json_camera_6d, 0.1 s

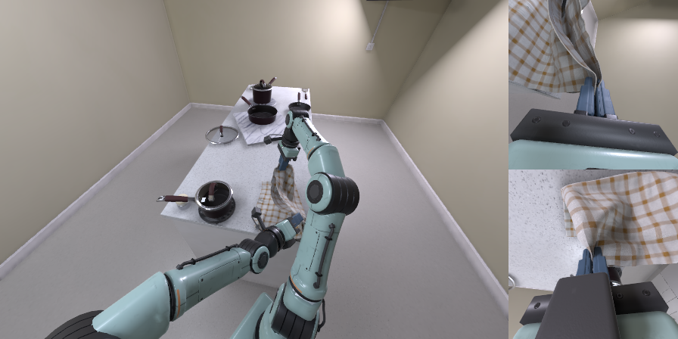R 121 -13 738, -12 71 70, 20 71 -68, 7. L 146 167 578, 67 -20 71, 54 -53 -66, 7. Camera 1623, 0 -72 -69
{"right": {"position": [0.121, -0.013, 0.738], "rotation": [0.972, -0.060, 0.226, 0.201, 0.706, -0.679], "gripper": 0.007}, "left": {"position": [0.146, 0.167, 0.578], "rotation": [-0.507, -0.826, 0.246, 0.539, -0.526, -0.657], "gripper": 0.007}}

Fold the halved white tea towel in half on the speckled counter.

{"right": {"position": [0.143, -0.034, 0.730], "rotation": [0.980, 0.054, 0.193, 0.095, 0.723, -0.684], "gripper": 0.007}, "left": {"position": [0.143, 0.147, 0.565], "rotation": [-0.453, -0.872, 0.186, 0.608, -0.455, -0.651], "gripper": 0.006}}
